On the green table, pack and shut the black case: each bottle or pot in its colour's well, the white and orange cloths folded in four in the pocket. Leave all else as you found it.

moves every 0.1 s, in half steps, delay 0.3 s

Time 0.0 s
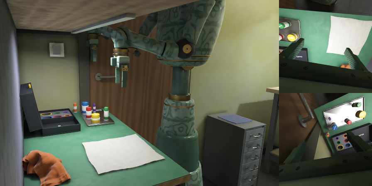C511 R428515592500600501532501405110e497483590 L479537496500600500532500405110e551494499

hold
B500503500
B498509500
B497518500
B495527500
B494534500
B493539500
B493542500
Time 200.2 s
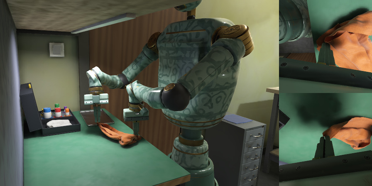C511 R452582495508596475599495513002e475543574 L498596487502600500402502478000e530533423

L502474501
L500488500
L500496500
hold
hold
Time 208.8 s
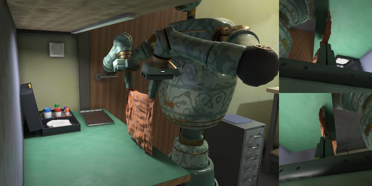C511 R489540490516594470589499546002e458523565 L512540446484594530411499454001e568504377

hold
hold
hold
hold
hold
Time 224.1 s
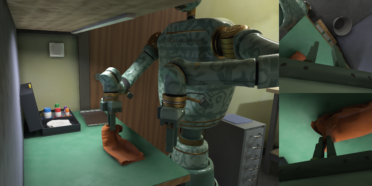C511 R473580469502600496552496415008e477546542 L525568399500600500462500408036e593504375

R549516425504500501500e547498424
R544534431504500501500
R539546440503500503500
R531552454
R524554466
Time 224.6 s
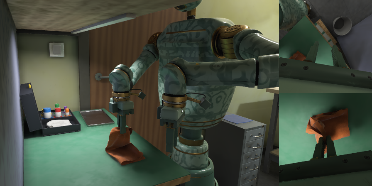C511 R485578449502600499552498415008e481541521 L525568399500600500462500408036e593504375

R513548477
R508538486
R505522493
hold
hold
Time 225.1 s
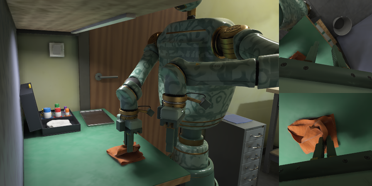C511 R492591439501600501552500415008e492541511 L525568399500600500462500408036e593504375

hold
hold
R505498493500500500510
R510496485500500500522
R514482482
R510466485
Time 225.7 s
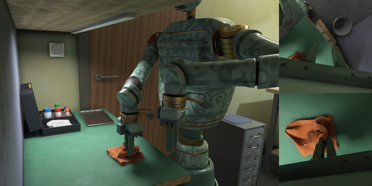C511 R492593438501600500552500415008e493541510 L525568399500600500462500408036e593504375

R495446496
R479438511500500500505
R459458527
R447482537
R455494534
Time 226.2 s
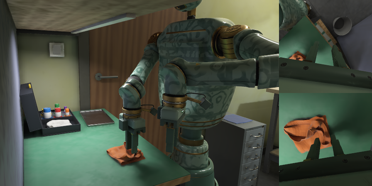C511 R493586435501600500553500415030e493538506 L525568399500600500462500408036e593504375

R468498522
R485500511
hold
hold
hold
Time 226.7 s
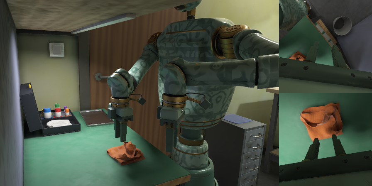C511 R482580442501600500552499415035e486539513 L525568399500600500462500408036e593504375

R504500501500494500500
R508500501500488500500
R512500503500480500500
R516498502499472502500
R518500503499468502500
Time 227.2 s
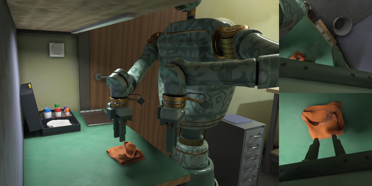C511 R482580443501600500555500416035e486539513 L525568399500600500462500408036e593504375

R518500503500466500497
R518500503501466498500
R518500503500466500500
R520500504500466500500
R520500504500464500500
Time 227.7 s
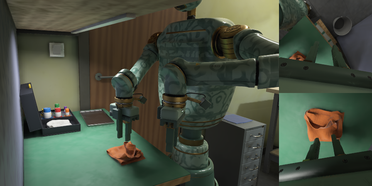C511 R487580443500600500576500435032e487540514 L525568399500600500462500408036e593504375

R521500502500464500500
R520500504500466500497
R520500504500466500500
R518500503500466500500
R516500502500468500500
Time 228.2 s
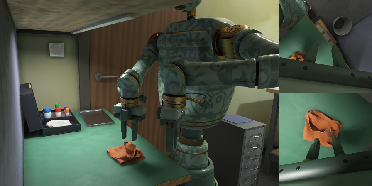C511 R492580444500600500593500464032e487540514 L525568399500600500462500408036e593504375

R516500502500472500500
R514498503500478500500e509506499
R508498501500486500500
R504500501500494500500
hold
